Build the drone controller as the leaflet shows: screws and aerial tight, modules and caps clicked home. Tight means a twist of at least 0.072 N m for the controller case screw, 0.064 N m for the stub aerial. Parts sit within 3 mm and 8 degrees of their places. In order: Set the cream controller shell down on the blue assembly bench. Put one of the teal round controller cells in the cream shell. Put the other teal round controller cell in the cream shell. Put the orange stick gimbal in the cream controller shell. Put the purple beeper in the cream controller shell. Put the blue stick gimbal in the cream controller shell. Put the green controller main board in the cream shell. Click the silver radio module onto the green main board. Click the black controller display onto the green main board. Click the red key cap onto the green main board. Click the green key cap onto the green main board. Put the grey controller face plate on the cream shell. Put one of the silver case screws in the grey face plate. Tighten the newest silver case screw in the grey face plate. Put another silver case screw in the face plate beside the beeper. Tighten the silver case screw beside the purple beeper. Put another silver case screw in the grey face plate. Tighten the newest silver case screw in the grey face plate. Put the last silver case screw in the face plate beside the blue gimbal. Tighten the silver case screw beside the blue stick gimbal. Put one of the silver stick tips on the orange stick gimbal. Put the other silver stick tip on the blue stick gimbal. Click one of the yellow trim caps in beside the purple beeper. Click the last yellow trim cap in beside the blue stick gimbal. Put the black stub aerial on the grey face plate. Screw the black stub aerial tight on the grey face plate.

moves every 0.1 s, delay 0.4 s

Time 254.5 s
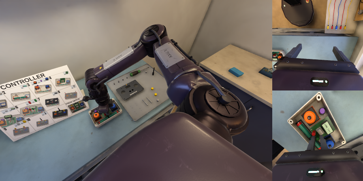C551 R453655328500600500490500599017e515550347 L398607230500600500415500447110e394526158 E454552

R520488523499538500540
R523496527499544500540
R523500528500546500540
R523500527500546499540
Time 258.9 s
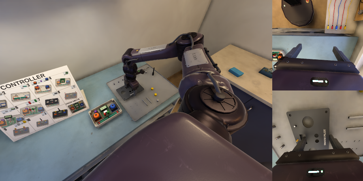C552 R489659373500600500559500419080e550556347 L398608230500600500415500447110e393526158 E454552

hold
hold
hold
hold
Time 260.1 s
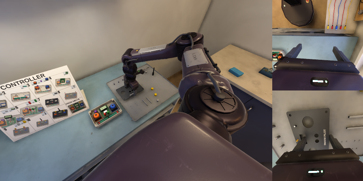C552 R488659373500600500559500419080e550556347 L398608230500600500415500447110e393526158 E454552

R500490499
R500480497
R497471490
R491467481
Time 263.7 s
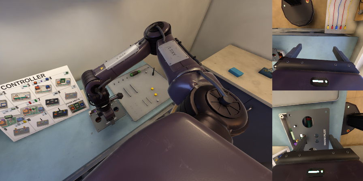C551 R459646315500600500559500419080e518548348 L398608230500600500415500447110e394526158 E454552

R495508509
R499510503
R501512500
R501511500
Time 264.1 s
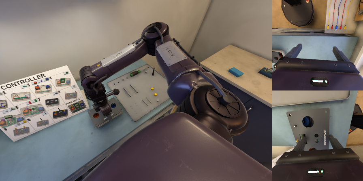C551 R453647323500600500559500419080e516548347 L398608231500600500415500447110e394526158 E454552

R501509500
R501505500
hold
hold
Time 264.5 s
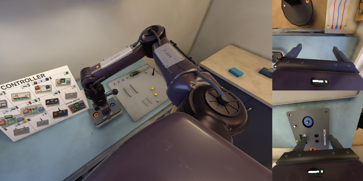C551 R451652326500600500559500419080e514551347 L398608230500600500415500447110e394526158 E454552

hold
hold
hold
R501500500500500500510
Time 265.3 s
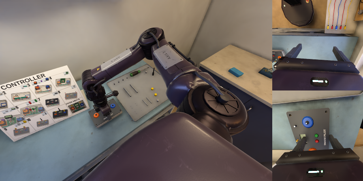C551 R451655326500600500559500419080e514552347 L398608230500600500415500447110e394526158 E454552

hold
hold
R502499499
hold
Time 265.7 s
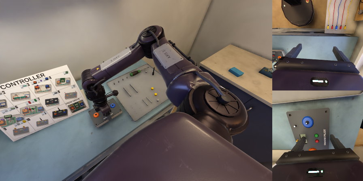C551 R451654326500600500559500419087e513551347 L398607231500600500415500447110e394526158 E454552

hold
hold
hold
R501489501
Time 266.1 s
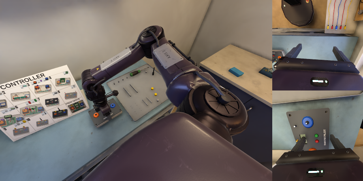C551 R451654326500600500559500419087e513551347 L398607230500600500415500447110e394526158 E454552

R501479506500497501500
R502478525500489501500
R503483547500481500460
R503491559500476500460
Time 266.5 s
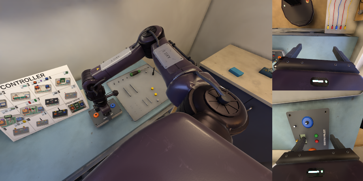C551 R451654326500600500559500419087e513551347 L398607230500600500415500447110e394526158 E454552

R503498562500475500460e499491499
R503500562500474500460
R502498562501473500461
R503499562501473500500
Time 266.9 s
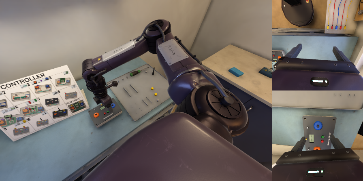C551 R451646337500600500571500430087e518546348 L398607231500600500415500447110e394526158 E454552

R503499561501474501500e479509495
R503502555501477501500e477520494
R503506545500481500500e470525492
R502510526500488500500e474521491
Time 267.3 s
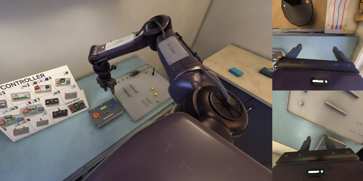C552 R452646365500600500593500463042e517543347 L398608230500600500415500447110e394526158 E454552

R501511510501495500500e484516493
R502507502e492510496
R502502499e496505497
Re496502498
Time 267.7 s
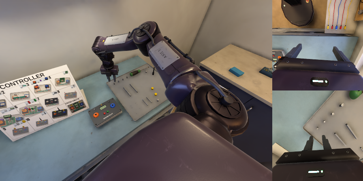C552 R453646389500600499600500497031e507548344 L398606230500600500415500447110e394526158 E454552

hold
hold
hold
hold
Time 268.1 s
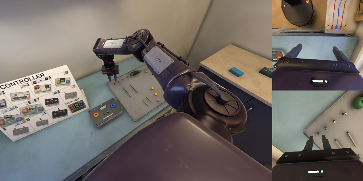C552 R453650392500600500600500501031e504553343 L398607230500600500415500447110e394526158 E454552

hold
hold
hold
hold
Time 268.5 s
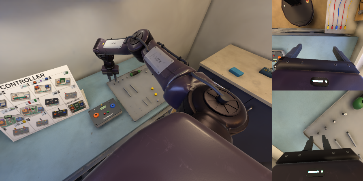C552 R453650392500600500600500501031e504553343 L398607230500600500415500447110e394526158 E454552

hold
hold
hold
hold
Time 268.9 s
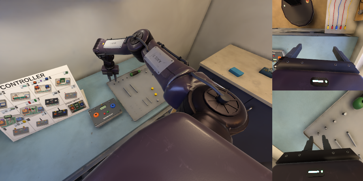C552 R453650392500600500600500501031e504553343 L398607230500600500415500447110e394526158 E454552

hold
Re496506497
Re496511497
Re496514497
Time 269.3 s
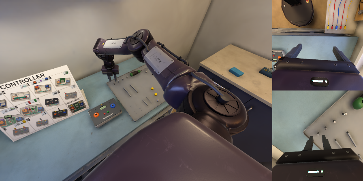C552 R453650392500600500600500501031e504553343 L398607230500600500415500447110e394526158 E454552

Re496515496
Re495514496
Re494512495
Re494512495
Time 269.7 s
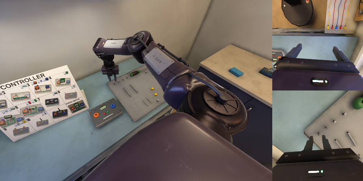C552 R453650393500600500600500501031e504555343 L398607230500600500415500447110e394526158 E454552

hold
Re495509495
Re494511494
R502500497500500500500
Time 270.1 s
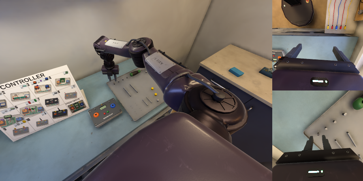C552 R453650393500600500600500501031e504560343 L398607230500600500415500447110e394526158 E454552

Re496507496
hold
Re496508496
hold
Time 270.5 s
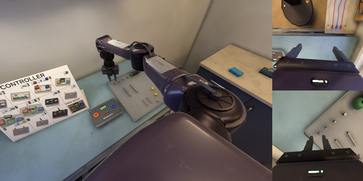C552 R453650393500600500600500501031e504564342 L398607230500600500415500447110e394526158 E454552

Re496507496
hold
Re498508497
hold
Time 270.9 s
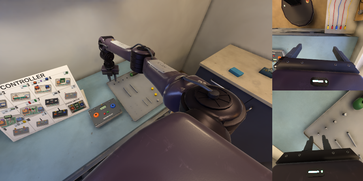C552 R453650393500600500600500501031e504567341 L398607230500600500415500447110e394526158 E454552

Re500507498
Re499508497
R501497498e499510496
R501492499e498511495
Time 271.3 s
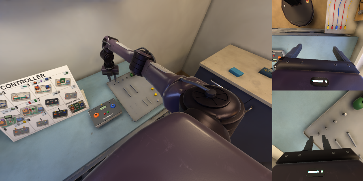C552 R453650393500600500600500502031e504571341 L398608230500600500415500447110e394526158 E454552

R500488499e498513494
R502482504e496507495
R503473515e494488502
R502472525
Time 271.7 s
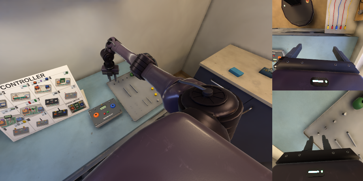C552 R453650392500600500600500501031e505575340 L398607230500600500415500447110e394526158 E454552

R500484531e495473507
R501497527e495486502
R502504515e499498500
R502505506e500503499
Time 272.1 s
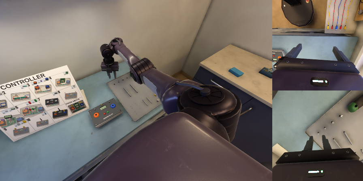C552 R453642396500600500600500502031e504577338 L398608230500600500415500447110e394526158 E454552

hold
hold
hold
hold
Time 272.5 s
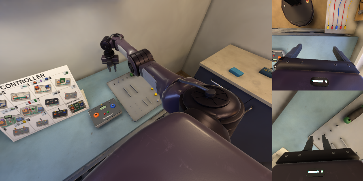C552 R453639406500600499600500502031e503569340 L398607230500600500415500447110e394526158 E454552

hold
hold
R502499497
hold
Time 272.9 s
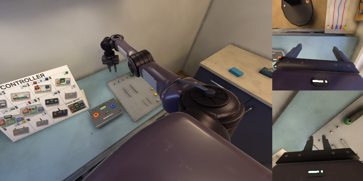C552 R453640407500600500600500501031e503570340 L398607230500600500415500447110e394526158 E454552

R502499497
hold
hold
hold
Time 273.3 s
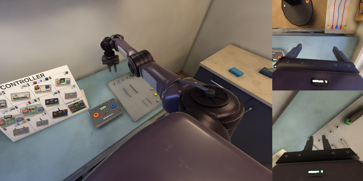C552 R453640407500600500600500501031e503570340 L398607230500600500415500447110e394526158 E454552

hold
hold
hold
hold
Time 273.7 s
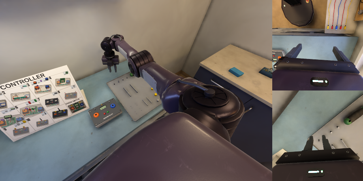C552 R453640407500600500600500501031e503570340 L398607230500600500415500447110e394526158 E454552

hold
hold
hold
hold
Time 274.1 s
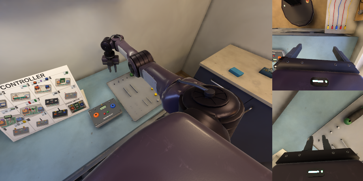C552 R453640407500600500600500501031e503570340 L398607230500600500415500447110e394526158 E454552

hold
hold
R502495495500494500500e500504499
R502492492500485500490e501508498
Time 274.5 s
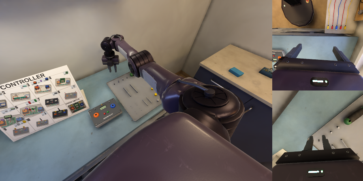C552 R453640407500600500600500501031e503570340 L398607230500600500415500447110e394526158 E454552

R502493488500473500500
R502497483500463500500
R502501481500458500500
R502504481500457500500
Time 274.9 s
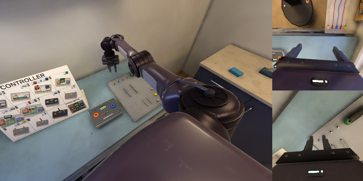C552 R453640407500600500600500505031e503571340 L398607230500600500415500447110e394526158 E454552

R502508481500456500500
R502515482499458500500
R502523485499466500500e503518494
R502528488500475500500
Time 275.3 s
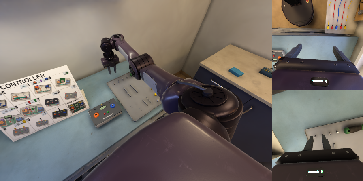C552 R453639401500600501584500554024e504574339 L398607230500600500415500447110e394526158 E454552

R502523493500486500500
R501514498500495500500
R501507499
hold
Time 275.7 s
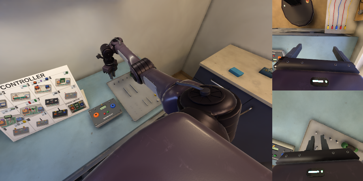C551 R454646394500600500537500593021e505580338 L398607230500600500415500447110e394526158 E454552

hold
hold
hold
hold
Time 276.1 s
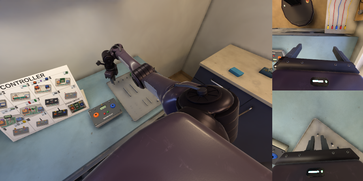C552 R454653392500600500524500597021e506584336 L398607230500600500415500447110e394526158 E454552

hold
hold
R502503498
R502508498
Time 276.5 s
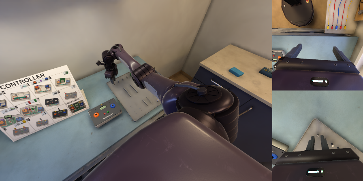C552 R454653392500600500524500597021e506584336 L398607230500600500415500447110e394526158 E454552

R502509499
R502507499500500501500
R501504499
hold
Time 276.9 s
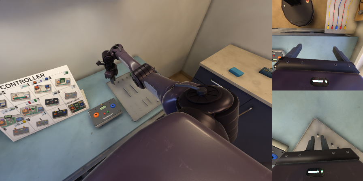C552 R454654392500600500524500597021e507584336 L398607230500600500415500447110e394526158 E454552

hold
R501498498500500500480
hold
hold
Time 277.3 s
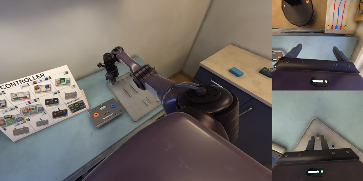C552 R454658392499600500524500597021e507586336 L398607230500600500415500447110e394526158 E454552

hold
hold
hold
hold
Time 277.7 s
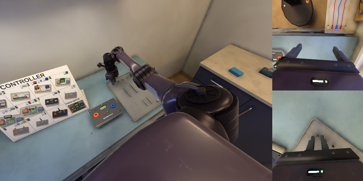C552 R454657392500600500524500597021e507586336 L398607230500600500415500447110e394526158 E454552

hold
hold
hold
hold
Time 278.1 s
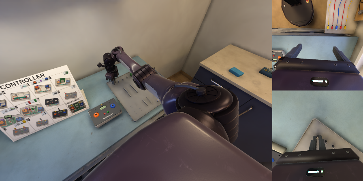C552 R454657392500600500524500597008e507586336 L398607230500600500415500447110e394526158 E454552

hold
hold
hold
Re498494502
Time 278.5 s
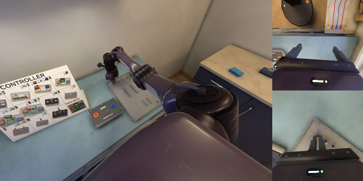C552 R454657392500600500524500597008e507586336 L398607230500600500415500447110e394526158 E454552

Re497487505
Re496484506
Re496484506
Re494484505
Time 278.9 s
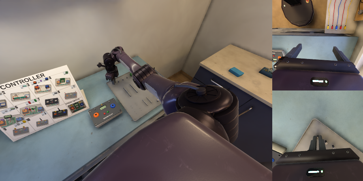C552 R454657392500600500524500597008e507586336 L398607230500600500415500447110e394526158 E454552

Re493486503
Re492487502
R501499498e491487501
Re491489500
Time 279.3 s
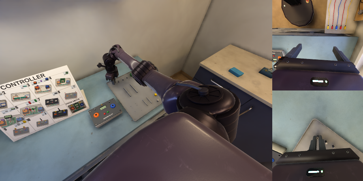C552 R454658392499600500524500597007e507580338 L398608230500600500415500447110e394526158 E454552

Re490490499
Re490490499
hold
Re491493498
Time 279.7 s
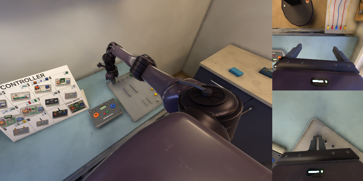C552 R454658393500600500524500597007e505575339 L398607230500600500415500447110e394526158 E454552

hold
Re492495498
hold
Re495493500
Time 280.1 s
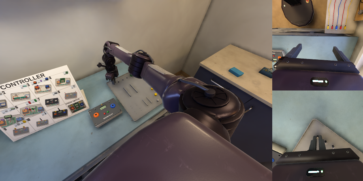C551 R454658393500600500524500597007e503572340 L398607230500600500415500447110e394526158 E454552

hold
Re497494500
Re498493501
Re499493501
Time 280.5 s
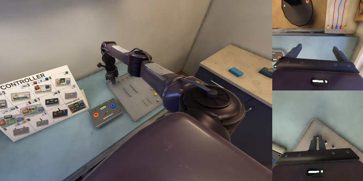C551 R454658393500600500524500597007e501570339 L398607230500600500415500447110e394526158 E454552

Re498493501
Re498492501
Re498492500
Re497491500
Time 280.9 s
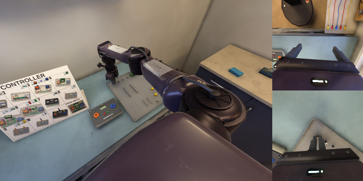C551 R454658393500600500524500597007e502566341 L398608230500600500415500447110e394526158 E454552

R502496498
R502486498e503488502
R504477494500496500500
R508472480500485500500
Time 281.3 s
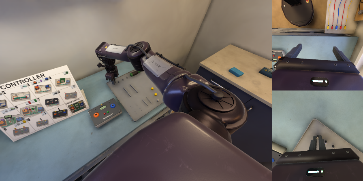C552 R454658392500600500524500597007e503562342 L398607230500600500415500447110e394526158 E454552

R512473466500474500500
R515483454500466500500
R516494446499460500500
R517500442499456499500e528494503
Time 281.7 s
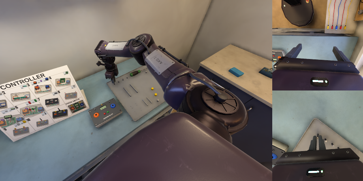C552 R454652391500600500522500598007e507555344 L398607230500600500415500447110e394526158 E454552

R518500439499453499500e526498502
R518500437499452500500e522498501
R518500438500453500500e515495500
R518501442500456500500e507495499
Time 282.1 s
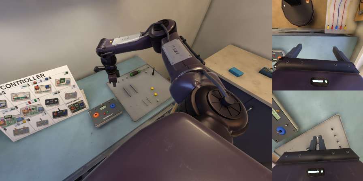C551 R460645373499600501473499596007e524546349 L398607230500600500415500447110e394526158 E454552

R515502450499462500500
R510506467499476500500
R505510485500489500500
R502508495500496500500
